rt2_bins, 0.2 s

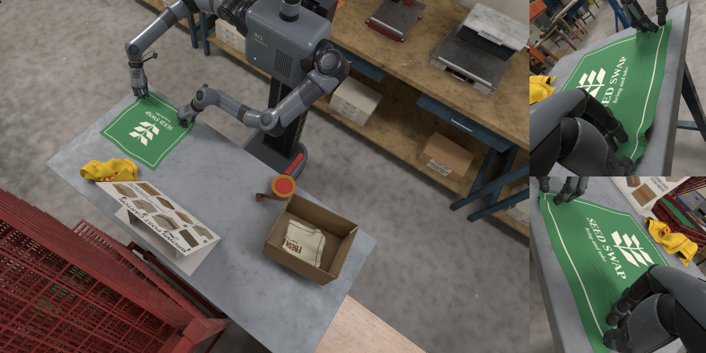R 365 -568 17, 0 1 -100, 80 60 1, 6, tips 17 33 124, 24 54 125, 6 58 125, -13 55 121. L 360 -294 17, 0 0 -100, -69 72 0, 15, tips 16 -29 124, 25 -63 125, 6 -59 125, -14 -59 121. Base. Camera 907 447 1299, -37 -19 -91, -58 81 7

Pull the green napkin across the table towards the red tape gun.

0 128 128 128 128 128 128 255 128 131 128 128 125 128 128 126 128 127 126 128 128 128 128 128 128 128 245 128 125 128 128 131 127 128 130 128 128 130 128 128 128 128
